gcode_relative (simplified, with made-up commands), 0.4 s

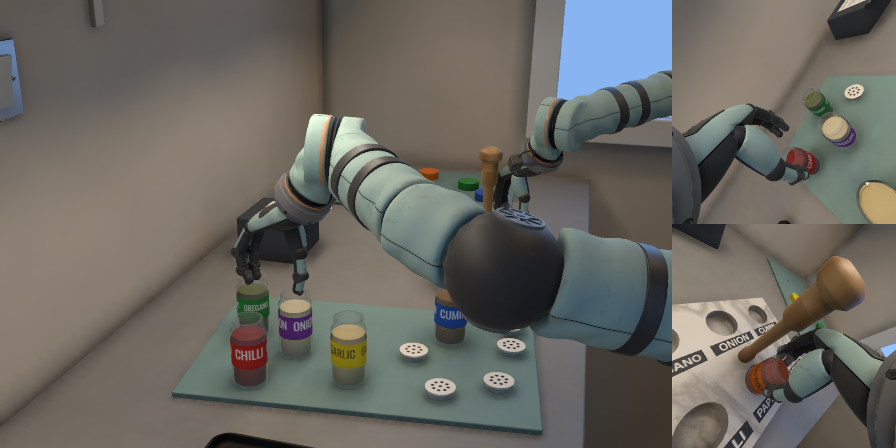R 590 -281 82, 0 0 -100, 79 -61 0, 37, tips 11 14 105, 20 63 105, 5 63 106. L 697 240 138, 0 0 -100, -100 0 0, 55, tips 12 -5 104, 20 -73 106, 5 -73 105. Base. Camera 162 933 530, 51 -79 -35, -84 -54 -1

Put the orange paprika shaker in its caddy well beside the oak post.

T1 G91 G1 X-0.2 Y0.3 Z0.9 A0.1 B0.1 C-0.9 S37.6
T1 M100 (thumb) -1.5 -22.6 4.2
T1 M100 (index) 1.6 12.7 2.3
T1 M100 (middle) 0.0 11.1 2.6
T2 G91 G1 X12.7 Y21.7 Z-4.3 A0.1 B-0.1 C-9.3 S55.0
